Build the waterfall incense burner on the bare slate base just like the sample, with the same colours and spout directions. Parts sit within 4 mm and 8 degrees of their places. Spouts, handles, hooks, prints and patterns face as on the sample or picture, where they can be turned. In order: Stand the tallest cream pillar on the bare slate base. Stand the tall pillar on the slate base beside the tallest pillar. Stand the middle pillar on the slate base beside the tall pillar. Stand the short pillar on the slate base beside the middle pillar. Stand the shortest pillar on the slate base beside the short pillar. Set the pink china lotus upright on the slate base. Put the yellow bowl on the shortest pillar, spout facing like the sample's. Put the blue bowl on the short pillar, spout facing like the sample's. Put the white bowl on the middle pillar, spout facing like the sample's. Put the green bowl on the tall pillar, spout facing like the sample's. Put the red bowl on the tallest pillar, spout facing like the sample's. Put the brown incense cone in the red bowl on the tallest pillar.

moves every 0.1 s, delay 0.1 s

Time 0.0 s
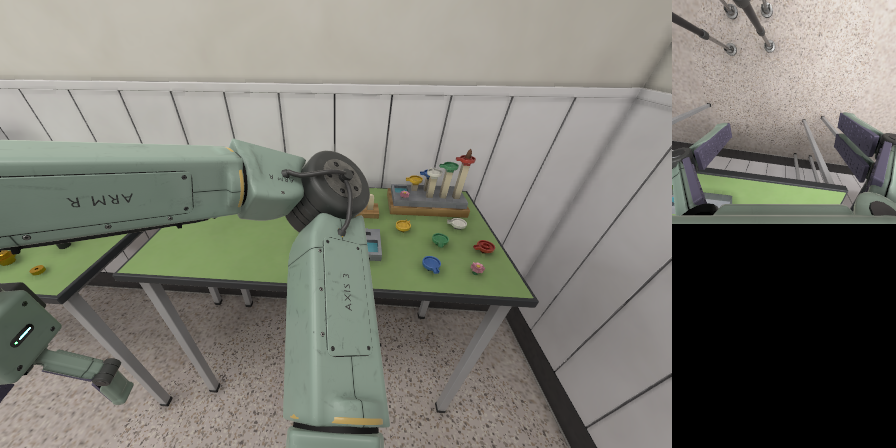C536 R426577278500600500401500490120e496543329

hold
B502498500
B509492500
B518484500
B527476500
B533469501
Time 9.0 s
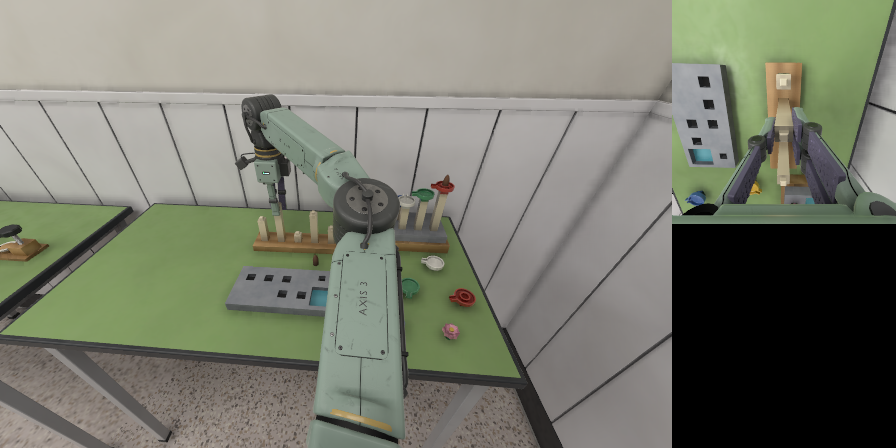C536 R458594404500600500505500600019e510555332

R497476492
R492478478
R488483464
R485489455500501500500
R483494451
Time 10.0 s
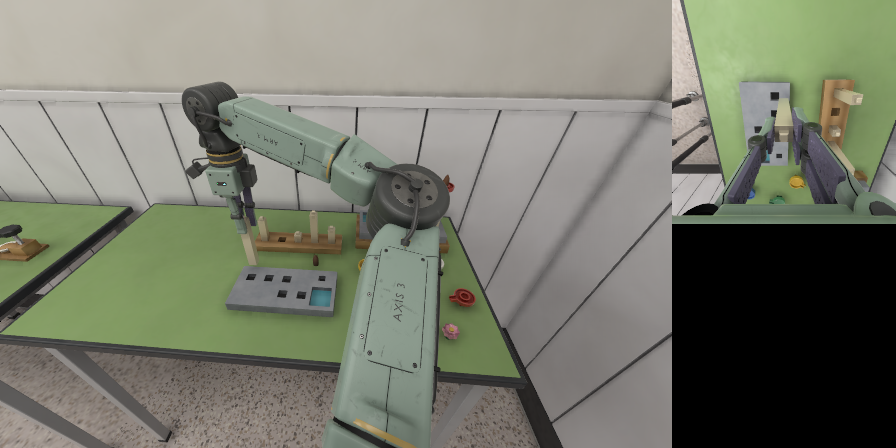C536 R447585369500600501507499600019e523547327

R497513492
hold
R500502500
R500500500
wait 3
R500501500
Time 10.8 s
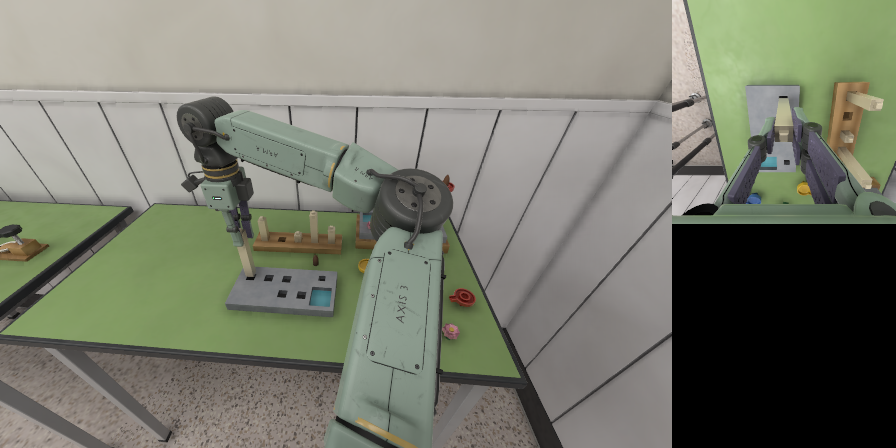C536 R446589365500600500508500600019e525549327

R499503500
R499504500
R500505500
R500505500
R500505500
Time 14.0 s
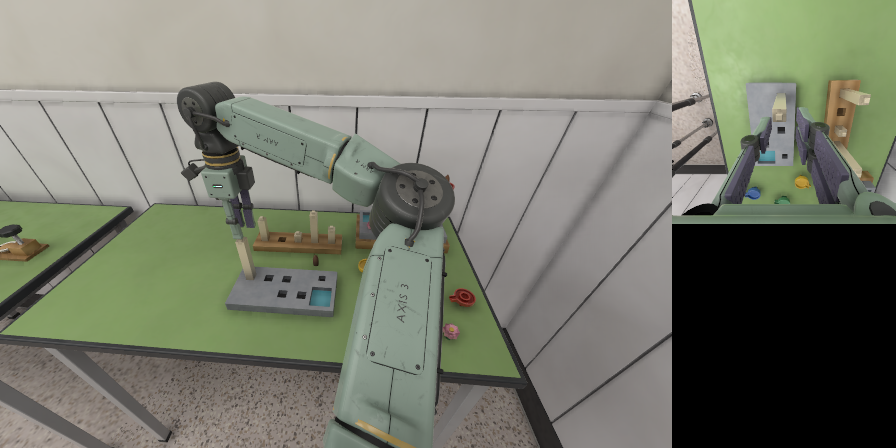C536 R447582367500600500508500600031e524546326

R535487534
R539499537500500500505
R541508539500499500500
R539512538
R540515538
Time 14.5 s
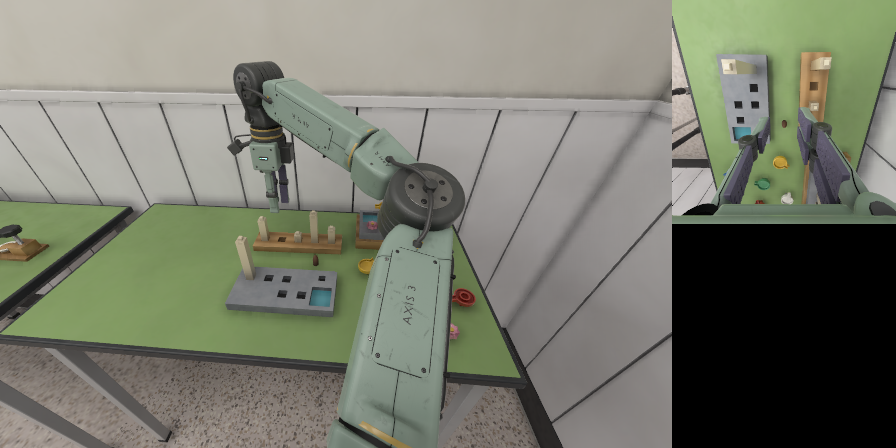C536 R466579386499600499507501600036e527546325

R538517536501499499500
R532519531
R523521523
R513519513
R505515506
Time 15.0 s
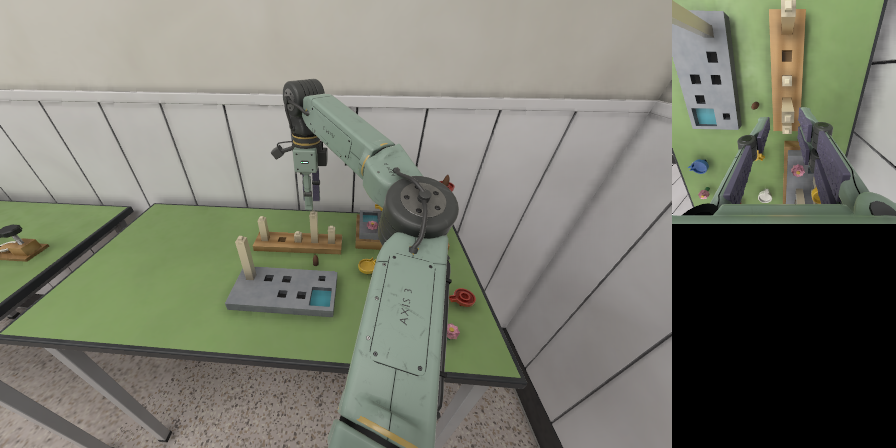C536 R483588402500600500506500600036e528551327

R500508501500499500500
R500503500
R500500500
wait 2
R500505500
R500510500
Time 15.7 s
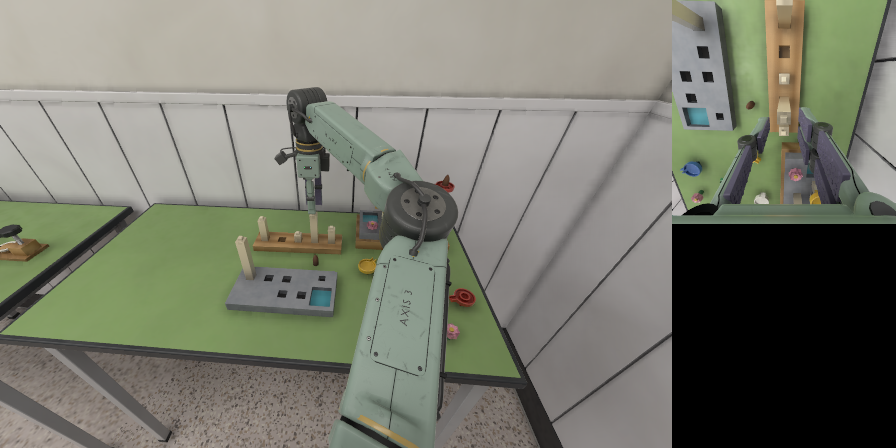C536 R483591402500600500505500600036e528553327

R500515500
R500517500
R500517500
R500514500
R500510500
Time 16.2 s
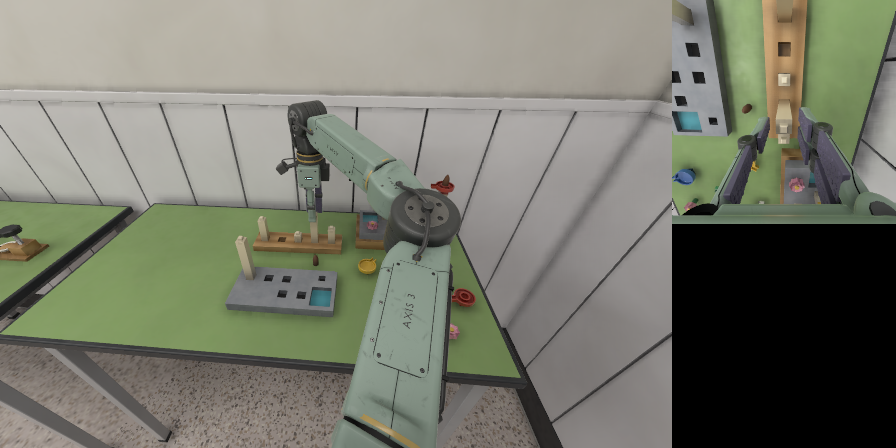C536 R483599402500600500505500600036e530557328

R500507500
hold
hold
R500500500501501500474
hold
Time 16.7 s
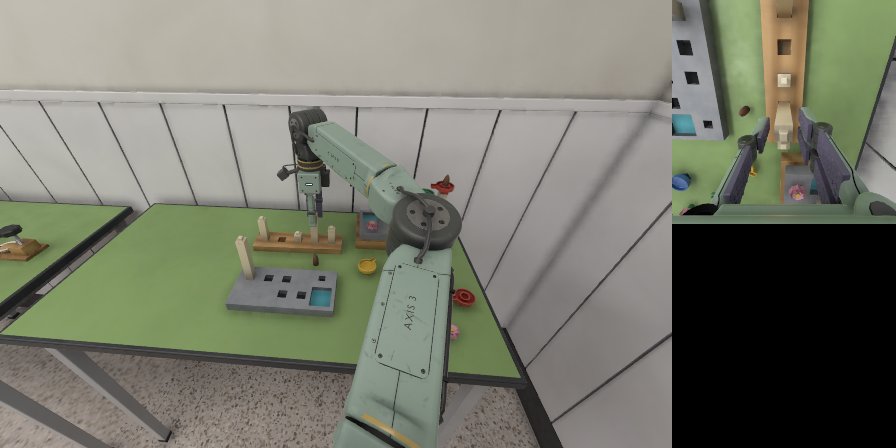C536 R483602402500600500505500600036e531558328

R500500500500500500500
hold
hold
hold
hold
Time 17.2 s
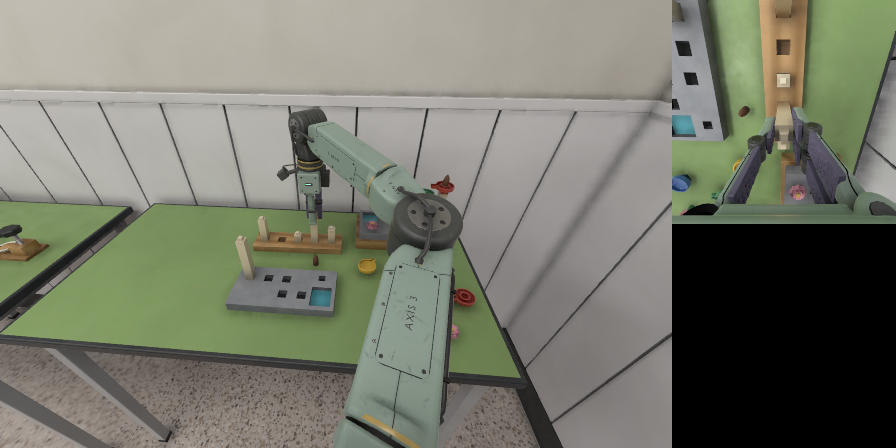C536 R483602402500600500506500600020e531558328

hold
hold
hold
R500494500
R500487500
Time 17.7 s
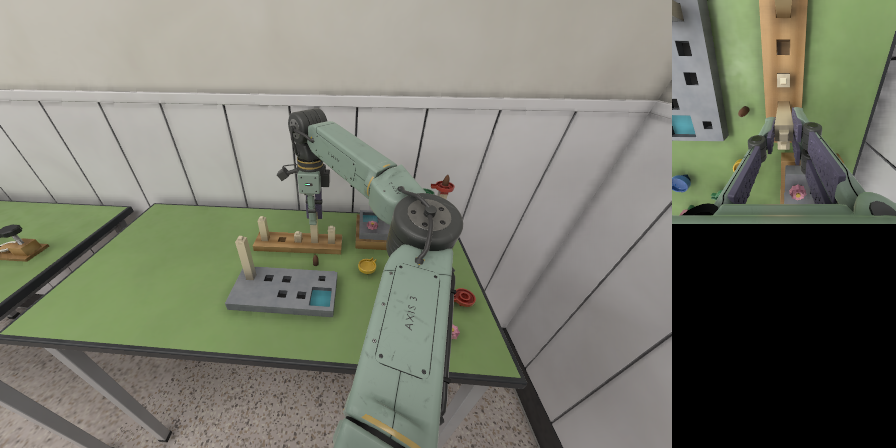C536 R483602402500600500506500600019e531558328

R499478498
R497473495
R490472486
R483476476
R476484467
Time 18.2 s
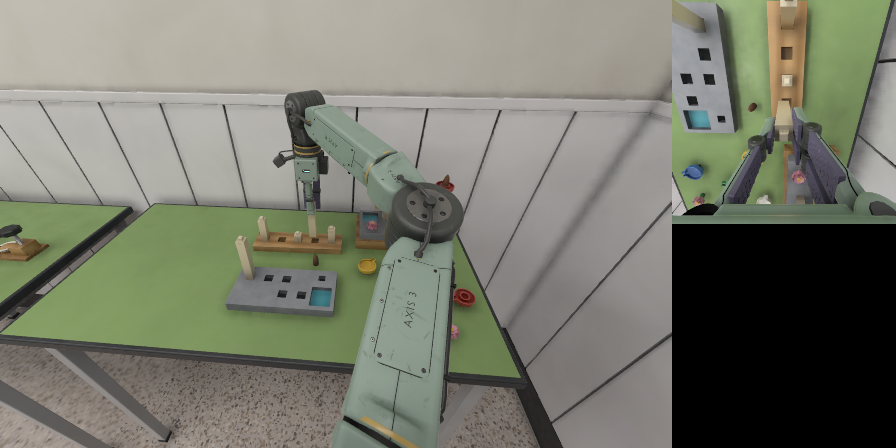C536 R482591400500600500506500600019e530553327

R473492461499501500500
R470499458499501500500
R470503457
R471505459499501500500
R473508462e502504500
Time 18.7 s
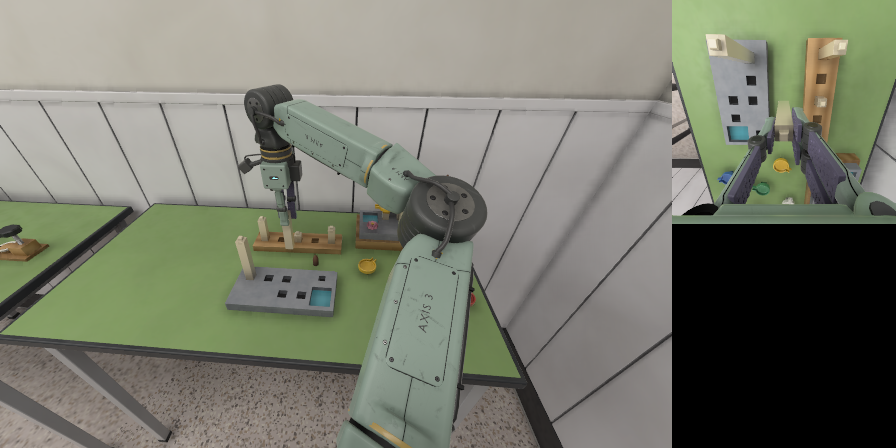C536 R467587379501600501507499600019e535549323

R478513469499501501500
R483517477
R491515488
R496512495
R499507499
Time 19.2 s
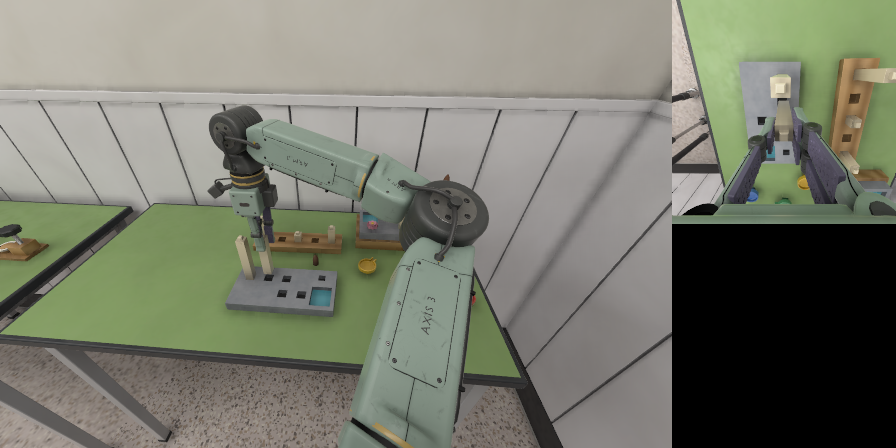C536 R457594365500600500508500600019e535552324

hold
hold
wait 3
R501500500
hold
hold
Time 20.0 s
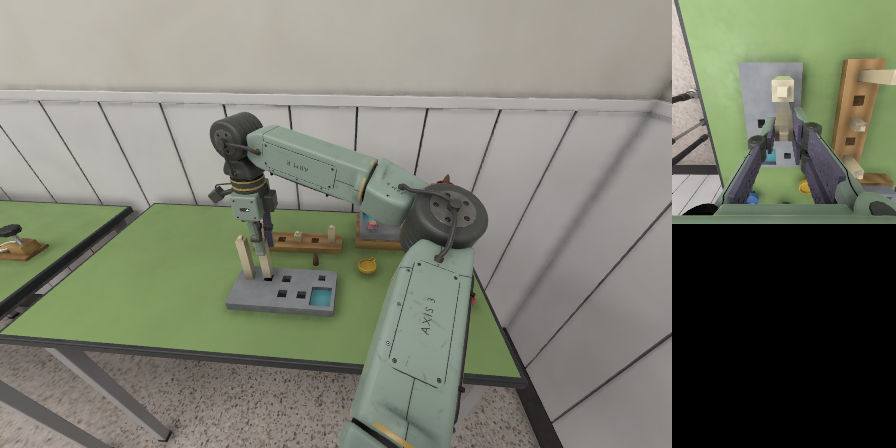C536 R457595365500600500508500600019e536553324

hold
R500500500
R500502500
R500504500
R500505500
R500505500
R500505500
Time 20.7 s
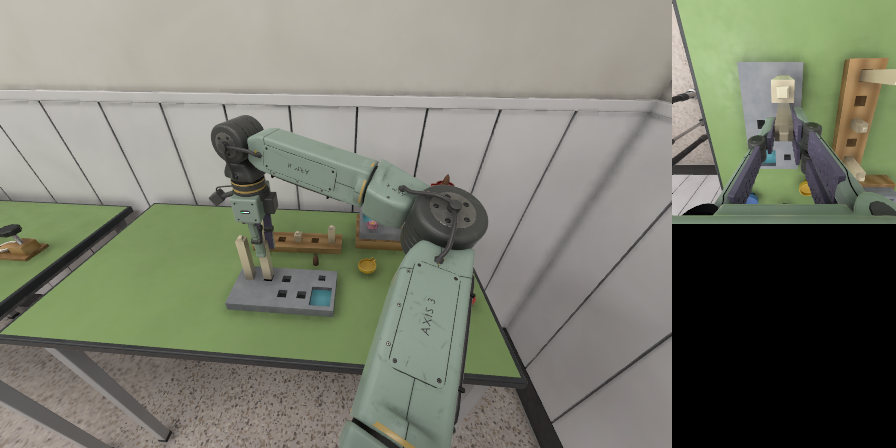C536 R457597365500600500508500600019e536553324

R500505500
R500505500
R500505500
R500505500
hold
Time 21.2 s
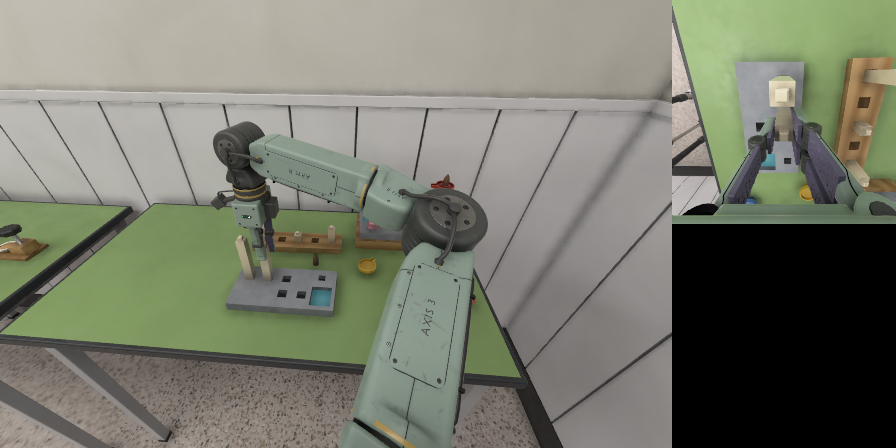C536 R457599365500600500508500600019e537555324

R500501500
hold
hold
R500501500501500500512
hold
hold
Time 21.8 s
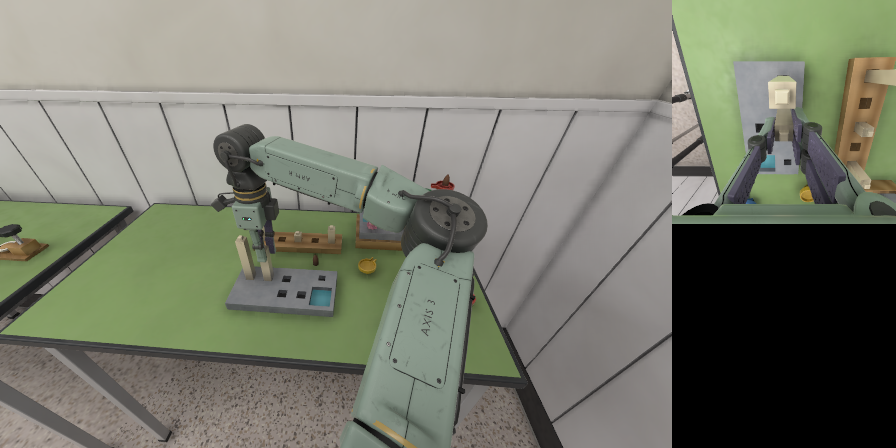C536 R457601365500600500508500600021e537555324

hold
hold
hold
hold
hold
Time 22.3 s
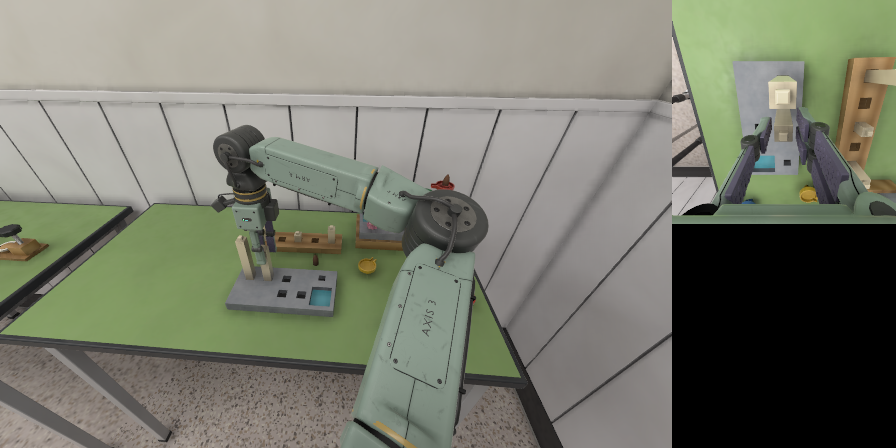C536 R457601365500600501508499600031e537555324

hold
hold
hold
R500492500
R500482501
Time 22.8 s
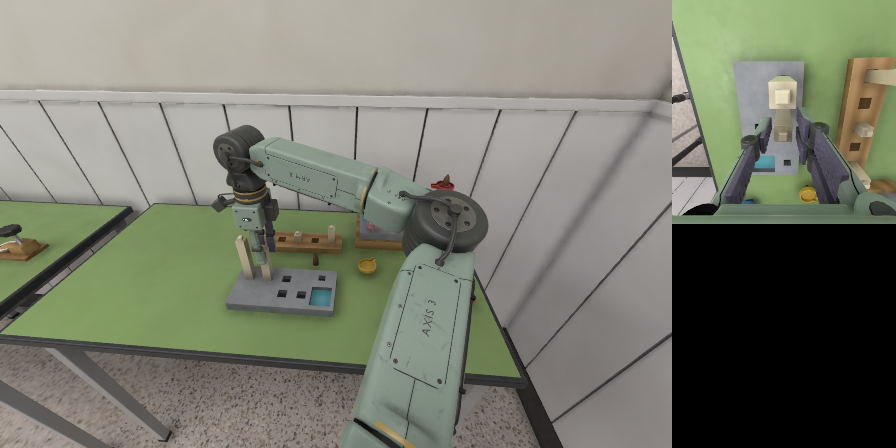C536 R457601365500600501508499600031e537555324

R499469503
R498462509
R494467523
R490476536
R487492547
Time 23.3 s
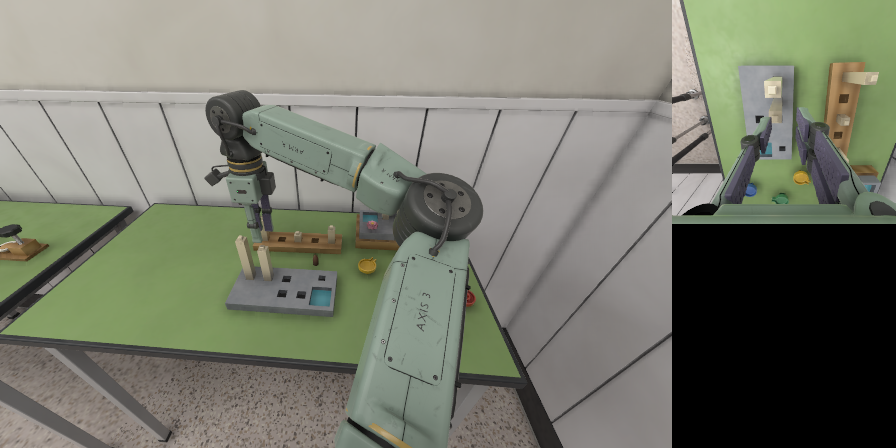C536 R456586370499600501508499600031e531548325

R486504552500499499505
R485514554
R485518553501499500500
R489522543
R492525531
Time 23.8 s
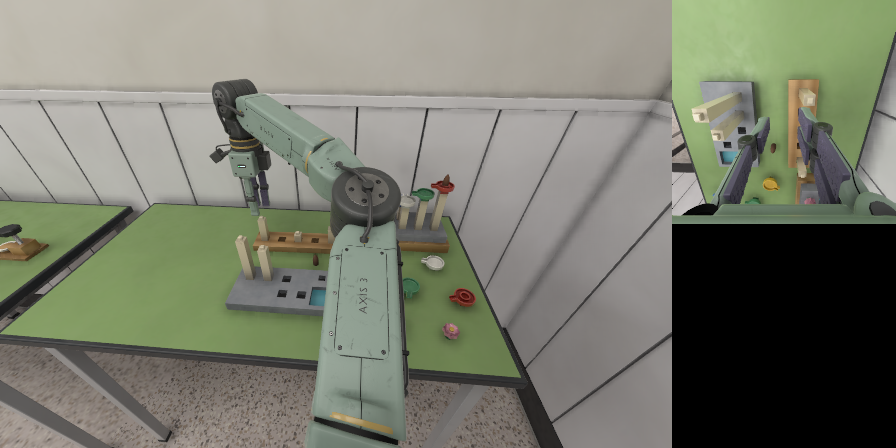C536 R448587396500600499507501600036e506550331

R495523519
R498518508
R500510503501499500500
hold
R500501500
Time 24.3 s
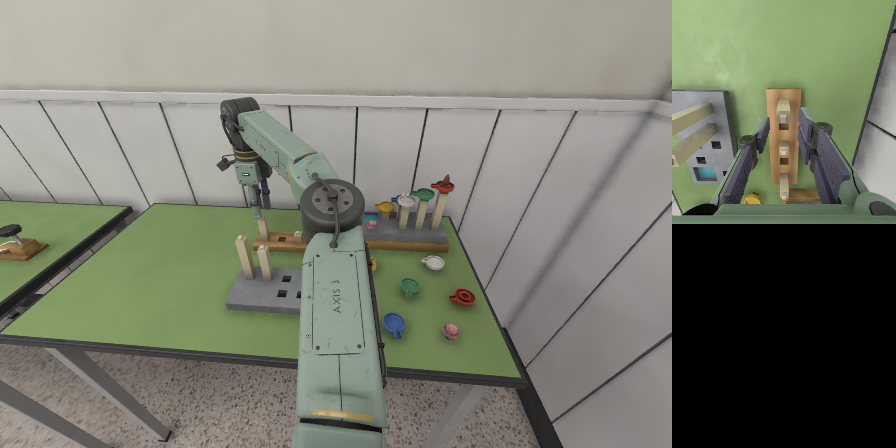C536 R446597405500600500506500600036e498556333

hold
R500501500
R500505500
R500511499
R500515499
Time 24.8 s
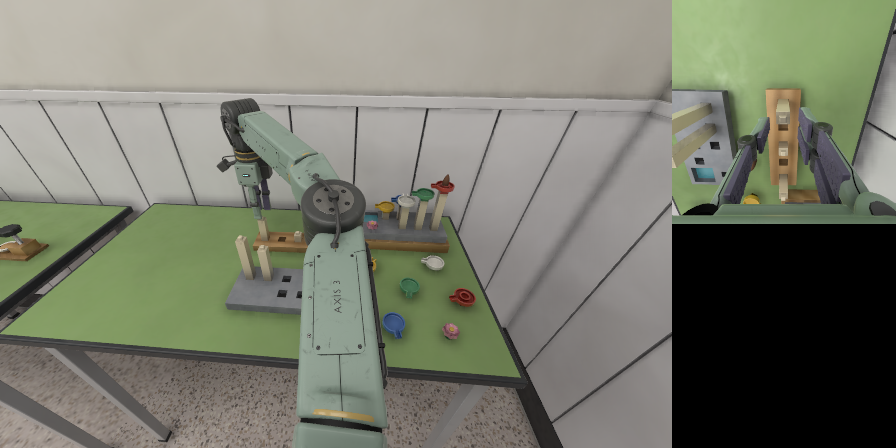C536 R446598405500600500506500600036e499556334

R500517500
R500516500
R500514500
R500511500
R500507500
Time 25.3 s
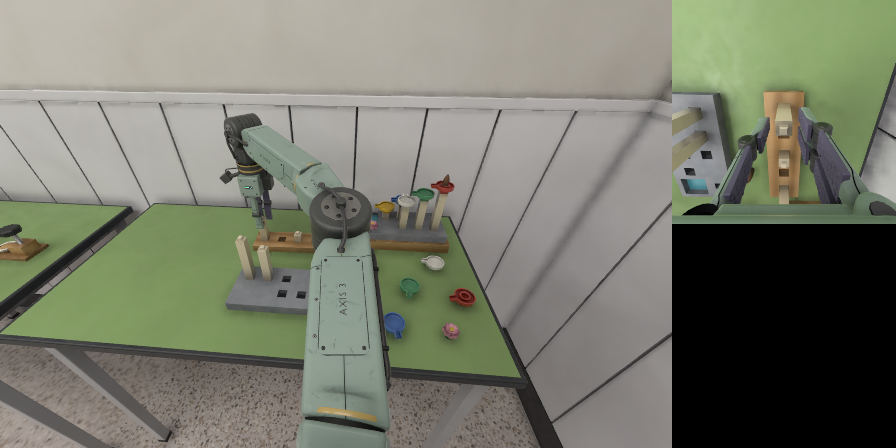C536 R446606404500600500506500600036e501560334

hold
hold
R500500500500500500474
hold
hold
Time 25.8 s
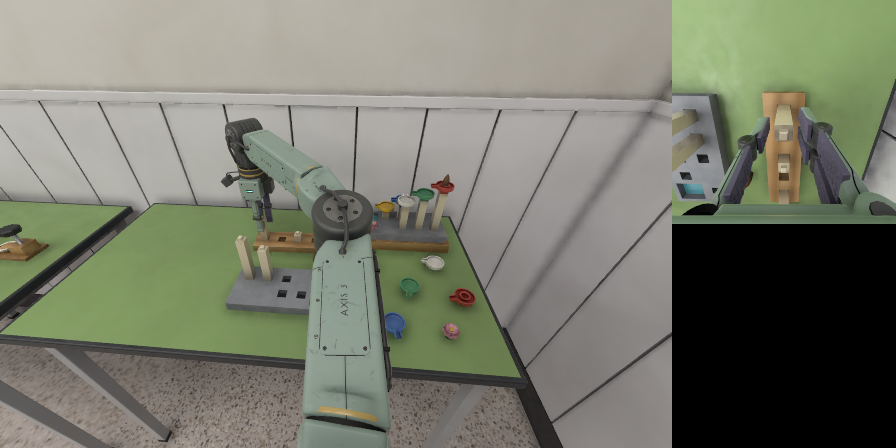C536 R446608404500600500506500600035e502561334

hold
hold
hold
hold
hold
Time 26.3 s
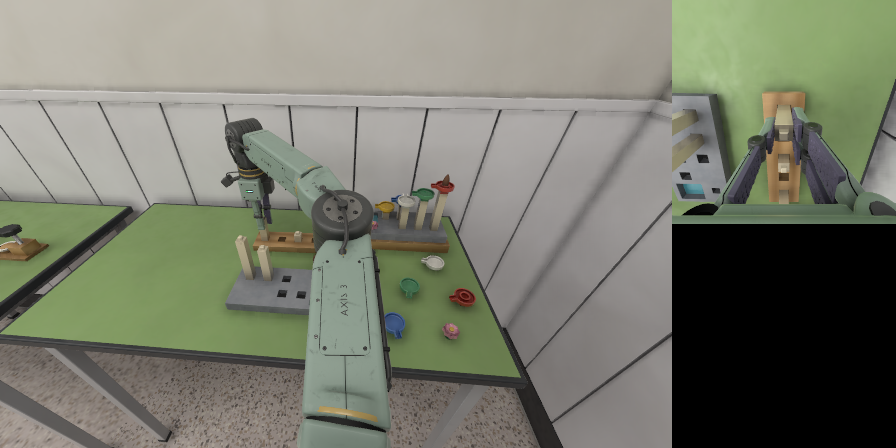C536 R446608404500600500506500600019e502561335

hold
hold
R500494500
R501487500
R502479498
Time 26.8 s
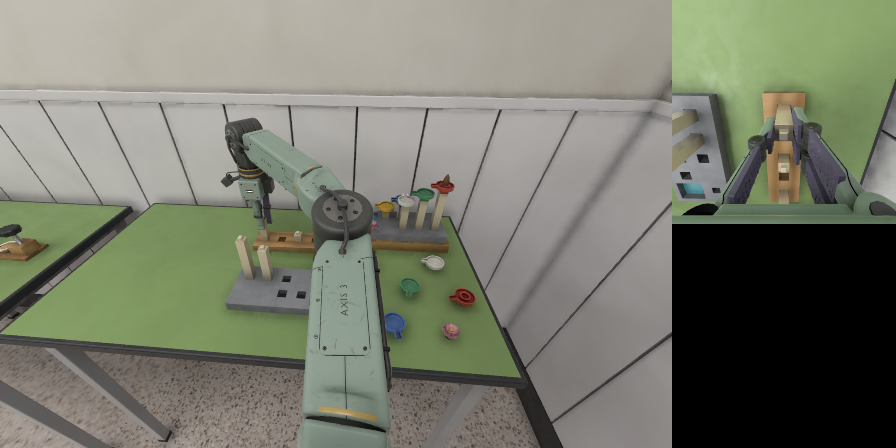C536 R446607404500600500506500600019e502560334

R506476495
R518479487
R530484479
R538489472500501500500
R539494467
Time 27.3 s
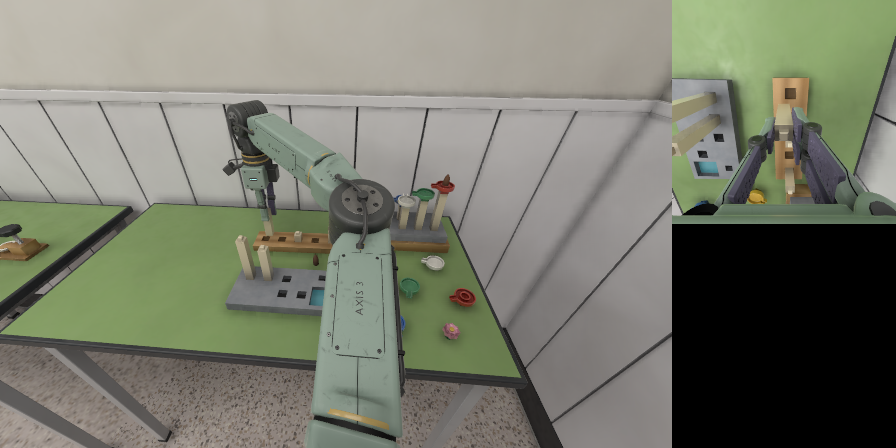C536 R453597399500600501506499600019e511555332

R532498460499501500500
R523499454
R513500450
R506502450
R502508458498501500500
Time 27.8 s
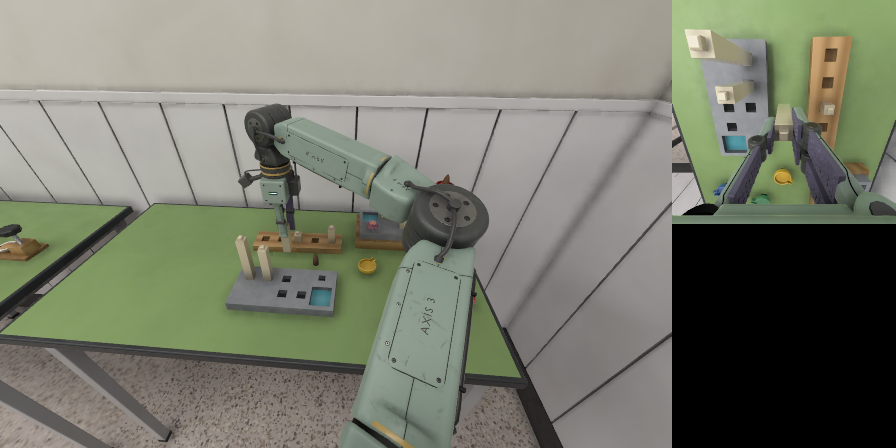C536 R468595378500600502507498600019e538553323

R501513469e516508493
R500515481
R500513492
R500508498
hold
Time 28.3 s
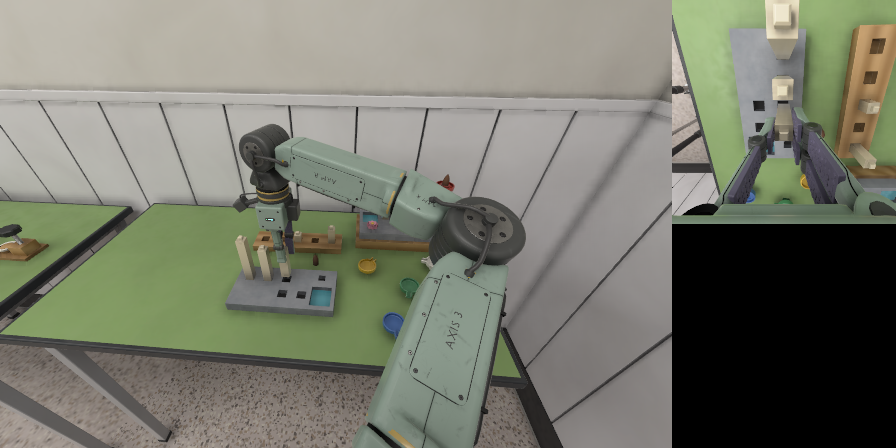C536 R469601364500600500508500600019e546555319

hold
hold
R499500500
R499503500
R499505500
R500505500
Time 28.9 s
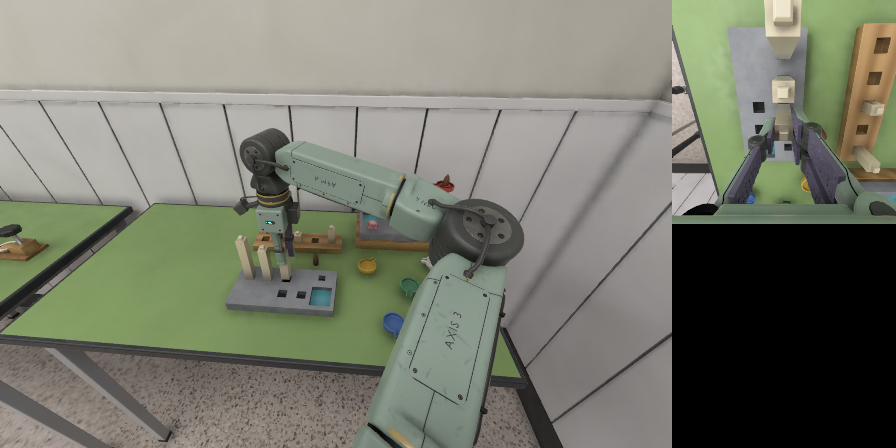C536 R468602364500600500508500600019e546556319

R500504500
R500505500
R500505500
R500505500
R500505500
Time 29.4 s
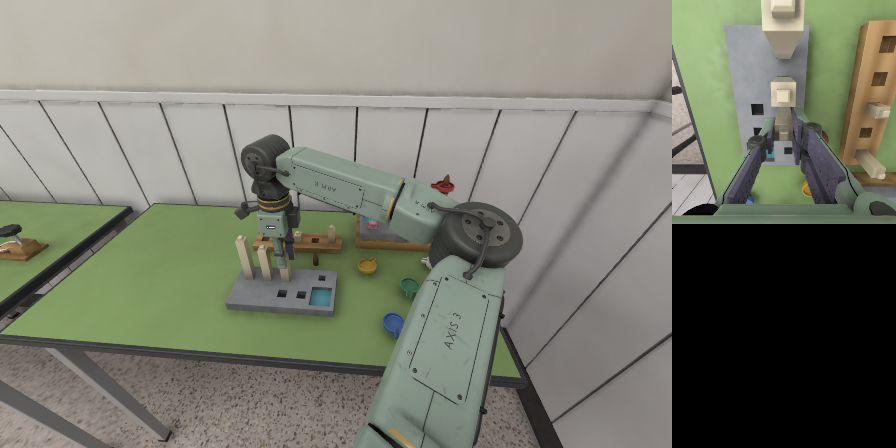C536 R468605364500600500508500600019e546557320

R500505500
R500504500
hold
hold
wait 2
R500501500500500500512
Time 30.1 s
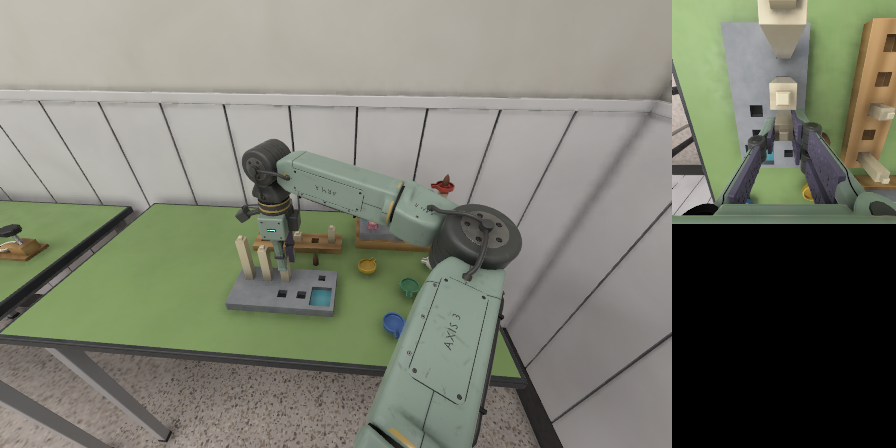C536 R468607364500600500508500600019e546558320

hold
hold
hold
hold
hold
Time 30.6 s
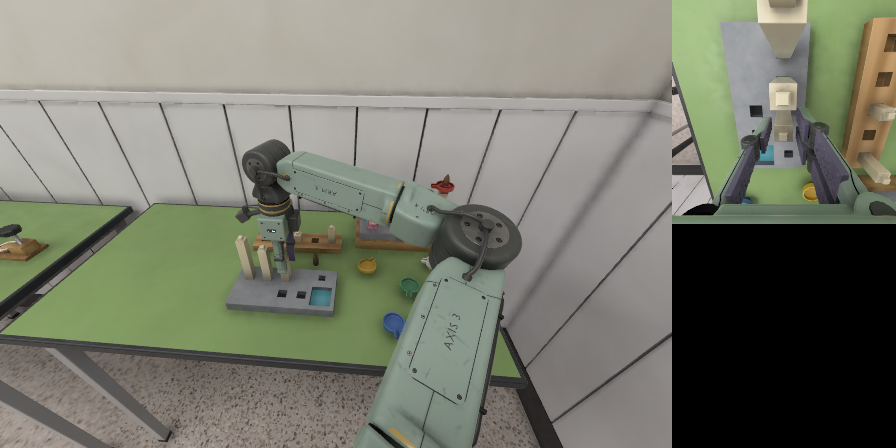C536 R468607364500600500508500600031e546558320

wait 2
R500493500
R501485500
R502473501
R504466505
R510466515
R518472526
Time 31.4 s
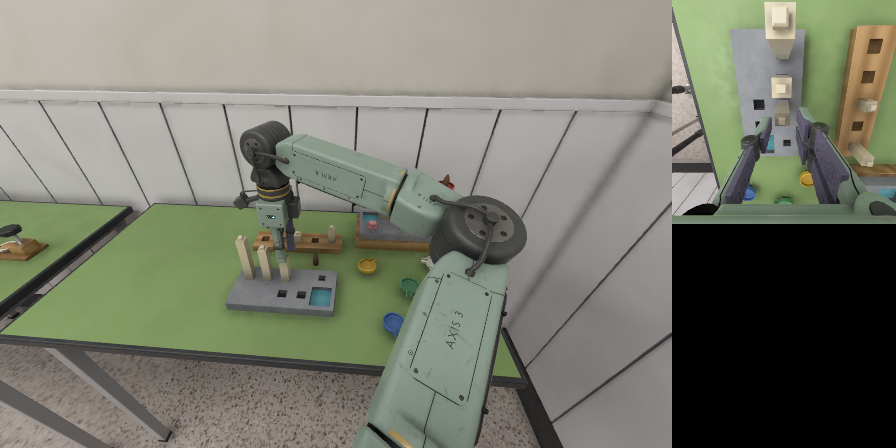C536 R469597364500600500508500600031e545553319

R526485535
R529497540500499499505
R530506542
R530511542501499500500
R531515541
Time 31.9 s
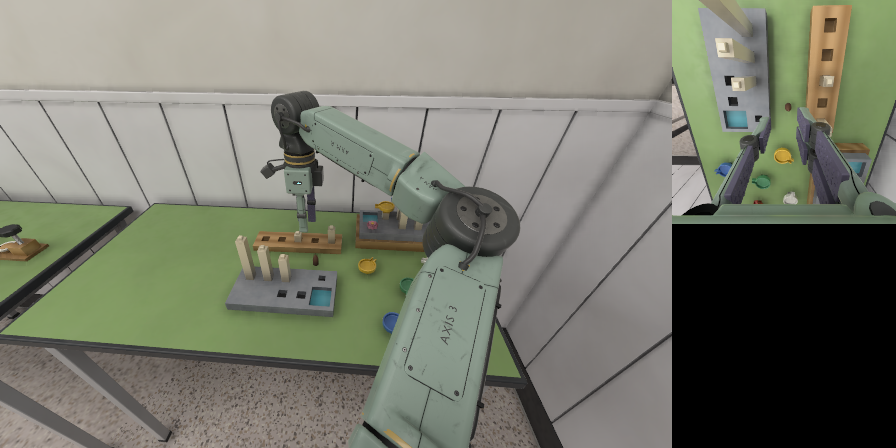C536 R482590383500600499507501600036e543552320

R529517539
R522520530501499499500
R516522522
R508520512
R503514505
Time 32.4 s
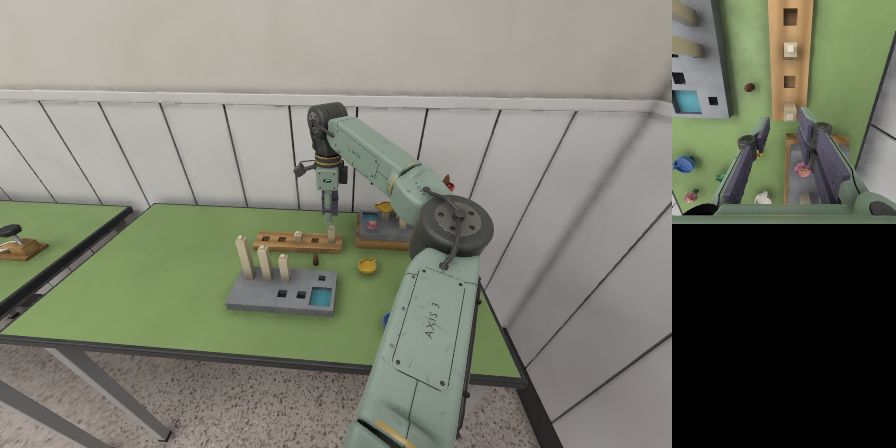C536 R495599400500600499506501600036e539557324

R501508501
R500503500
hold
R500500500
R500501500
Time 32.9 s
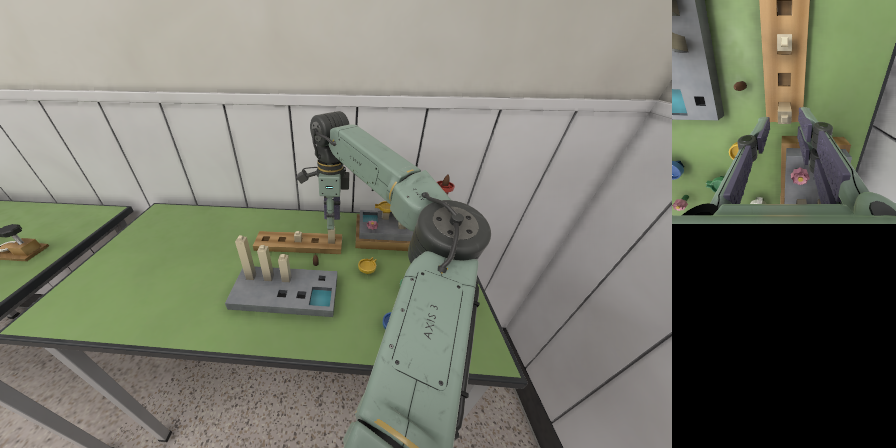C536 R496603401500600500506500600036e539559324

R500505500
R500510500
R500515501
R500517501
R500517500
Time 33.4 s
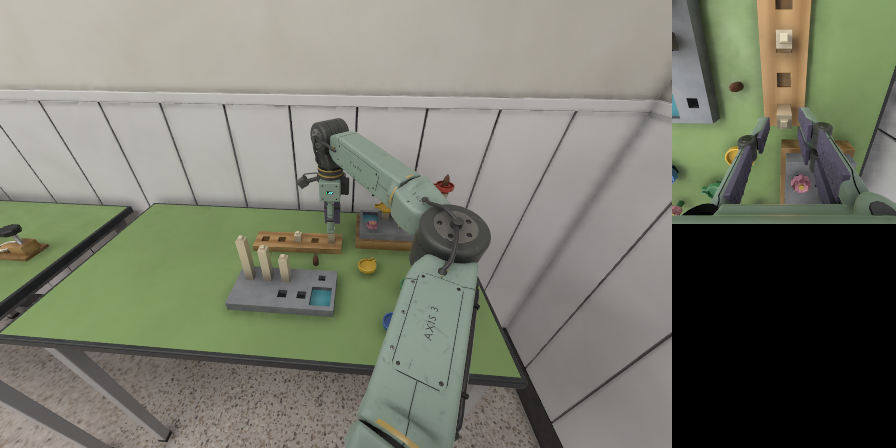C536 R496608402501600500506500600036e540561324

R500514500
R500510500
R500507500
hold
R500501500
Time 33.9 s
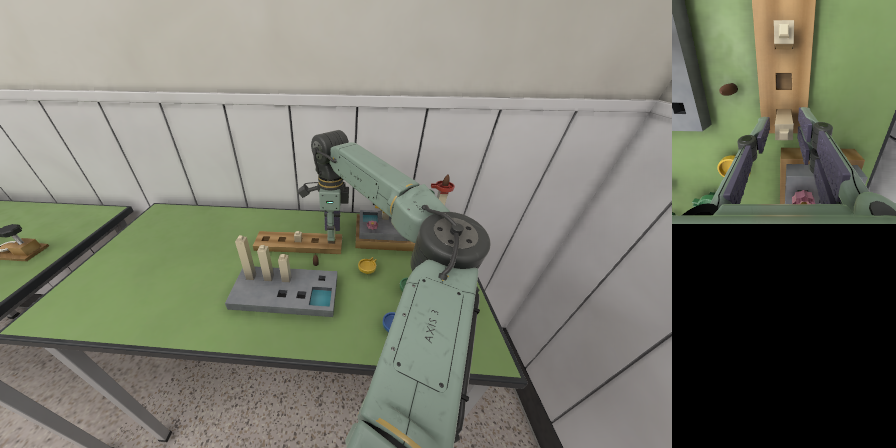C536 R496614402500600500506500600036e541564324

R500500500500500500474
hold
hold
hold
hold
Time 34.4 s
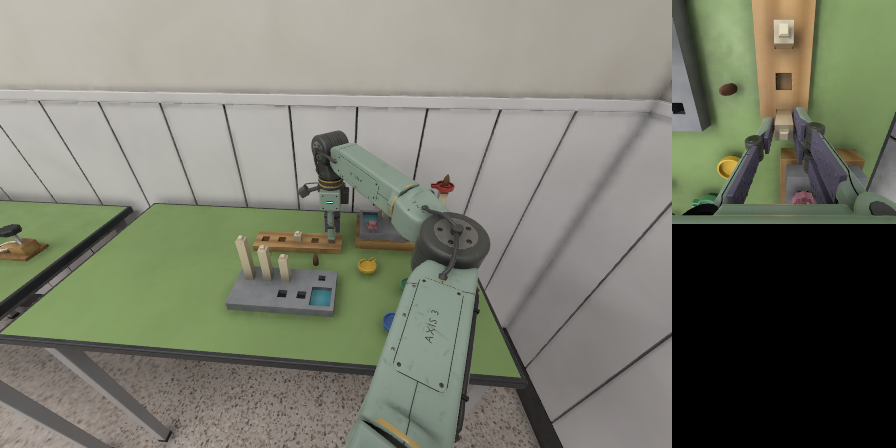C536 R496614402500600500506500600020e541565324

hold
hold
hold
hold
hold
